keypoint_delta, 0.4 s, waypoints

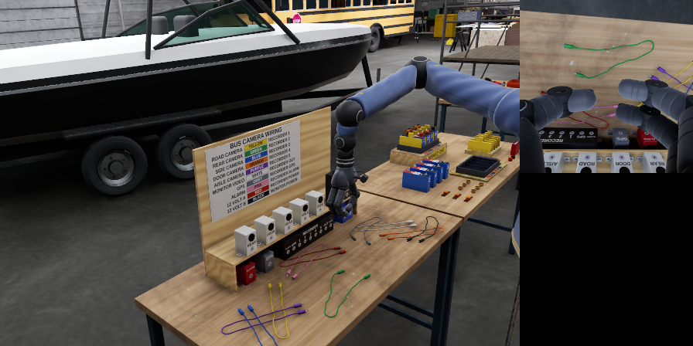R 268 699 1425, 0 100 -7, -68 -5 -73, 22, tips 0 -23 159, 15 22 160, -15 22 160. Base. Camera 1012, -2 35 94, 100 5 0

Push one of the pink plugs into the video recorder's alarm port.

R499497503501498510501501510t500499500i500500500m500500500 B500500500
